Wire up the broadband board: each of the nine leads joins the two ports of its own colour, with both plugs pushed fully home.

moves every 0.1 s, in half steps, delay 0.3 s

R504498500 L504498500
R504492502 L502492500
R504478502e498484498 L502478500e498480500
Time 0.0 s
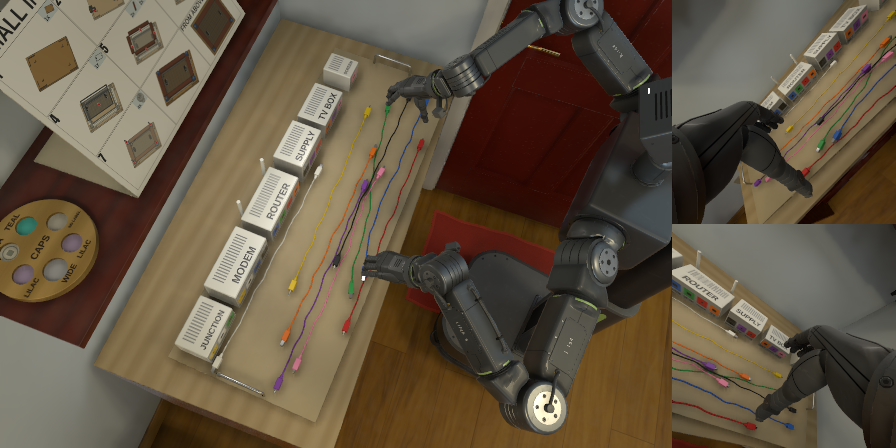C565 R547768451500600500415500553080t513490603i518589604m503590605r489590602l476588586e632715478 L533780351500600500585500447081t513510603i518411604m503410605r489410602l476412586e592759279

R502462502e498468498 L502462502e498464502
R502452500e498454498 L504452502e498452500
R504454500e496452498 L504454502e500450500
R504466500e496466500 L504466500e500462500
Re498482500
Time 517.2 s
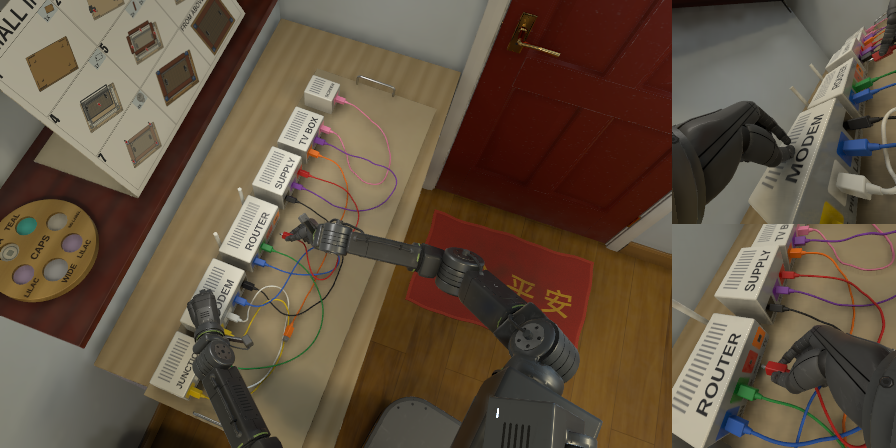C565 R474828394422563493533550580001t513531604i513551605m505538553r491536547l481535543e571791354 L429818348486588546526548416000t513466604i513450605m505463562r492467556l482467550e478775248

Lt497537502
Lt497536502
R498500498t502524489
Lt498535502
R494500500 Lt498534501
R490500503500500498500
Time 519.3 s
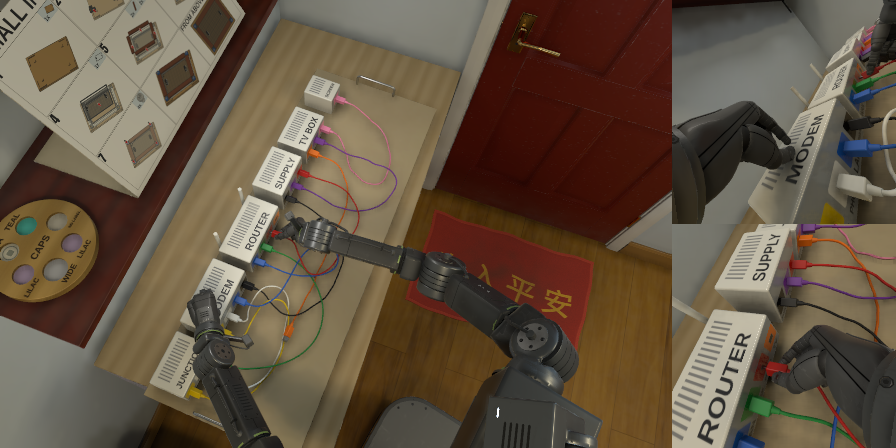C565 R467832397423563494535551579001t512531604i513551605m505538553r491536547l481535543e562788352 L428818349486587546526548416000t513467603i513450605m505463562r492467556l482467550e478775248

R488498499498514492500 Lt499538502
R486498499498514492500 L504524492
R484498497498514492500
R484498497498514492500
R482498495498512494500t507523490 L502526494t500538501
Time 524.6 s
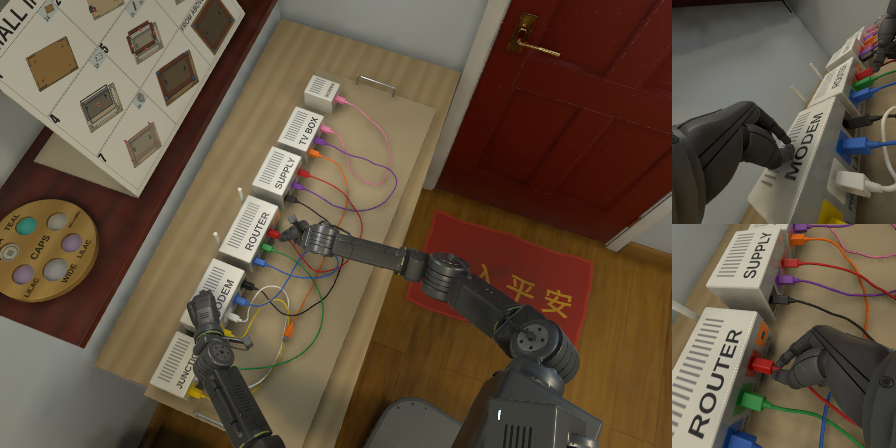C565 R470832395424565495538551577000t514534605i520547607m505536559r492534553l483532548e564789352 L428819348486587547526549417000t514465601i513450605m505463562r492467556l482467550e479775249

R482500503r500500498l500500498 Lt500541504
R480500505 Lt500542504
R480500505m500500498r500500498l500501498
hold
R486498503500498502500 Lt501542504
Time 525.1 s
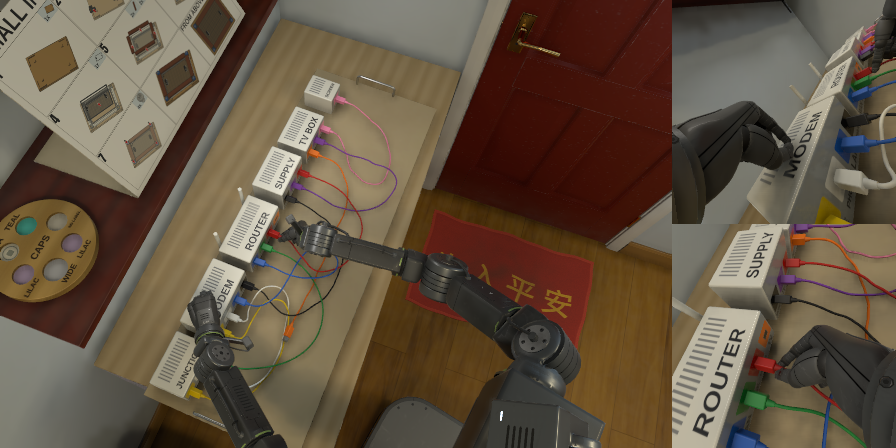C565 R469832395424565495538550577000t510537604i513548606m505537555r492534550l482533545e562789351 L428819348486587547526549417000t514463600i513450605m505463562r492467556l482467550e480775250

R494500500m500501499r500501499l500501499 L502530500
R498500500
R498500500
L504528498t501542504
Rm500500499r500501499l500501500
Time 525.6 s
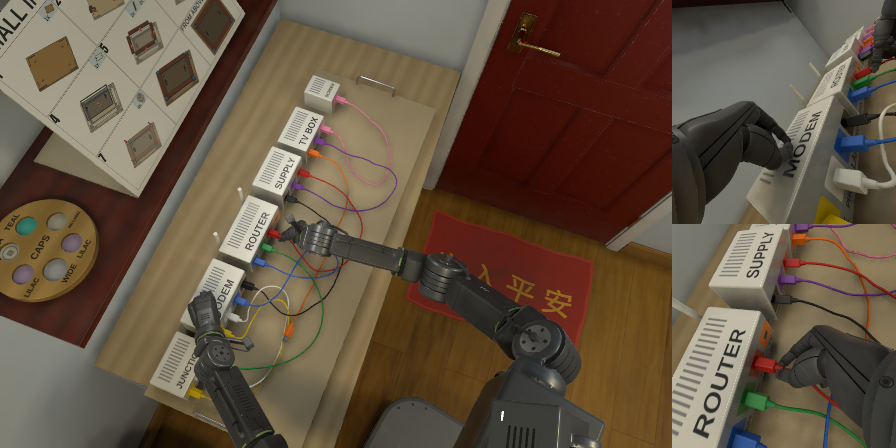C565 R469832395424565495538551577000t510537604i513548606m505537553r492534548l482534543e563789352 L428819348486587547526549417000t514463600i513450605m505463562r492467556l482467550e479775250

Lt500542505
Lt501542505
hold
Lt500541505
Lt499541505
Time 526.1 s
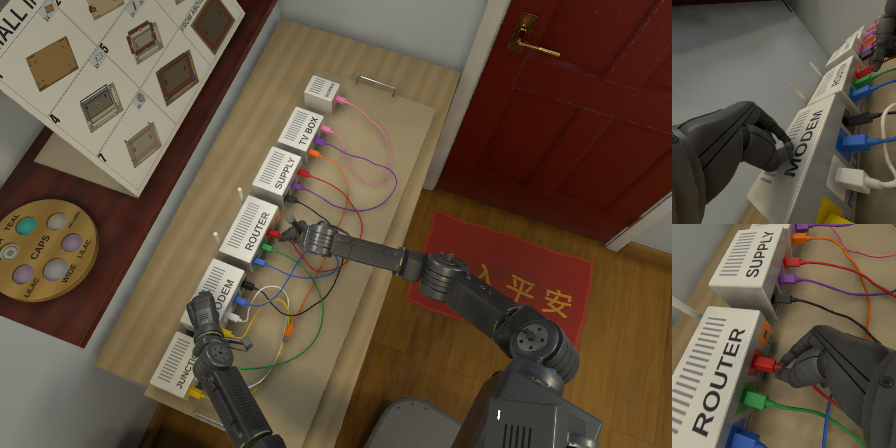C565 R469832395424564495538551578000t510537604i513548606m505538553r492535547l482535543e563789352 L428820348486587547526549417000t515463599i513450605m505463562r492467556l482467550e479775249

hold
hold
hold
Lt499540505
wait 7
Lt499539505
hold
hold
hold
hold
hold
Lt499539506
Lt499538506
hold
Rr499501500
R496500500t503508497i502487495m500500502r500500501l500500501 L504518498
R498502500t502495500i500499498m500500504r500498503l501498504 L504506498t498538505
Rt502485501i500509499m500498507r500497505l500499504 L504492498t498538505
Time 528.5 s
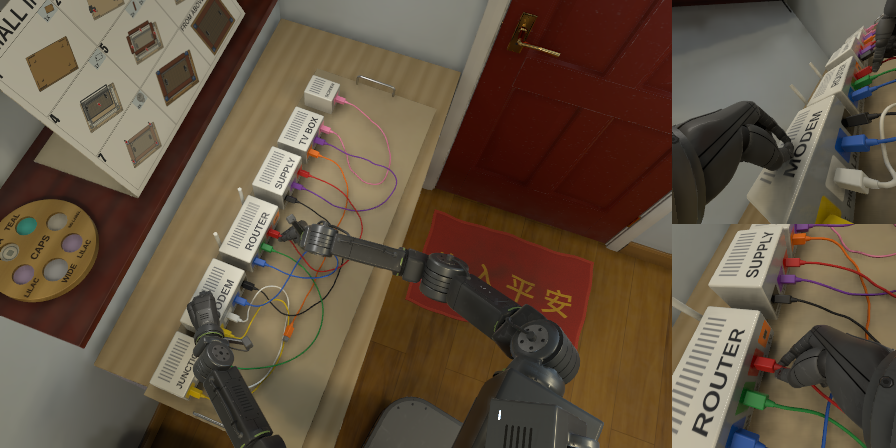C565 R469832395424564495538551578000t511537604i513548606m505538552r492536547l482535543e563789352 L428819348486587547526549416000t515463600i513450605m505463562r492467556l482467550e479776249

R500498500t502484500i499511499m500499505r500499506l501498505 L506478496e477484475
R512480501t501486500i499512500 L508464492e470474470
R524460503t500494500i499508500m500500502r500501503 L513452485t499528502
R528454502504490502500i500501500m500500502l500500501 L523446483t499517500
R524458503506480504500t500501500r500500501l500500501 L535440480t499496501
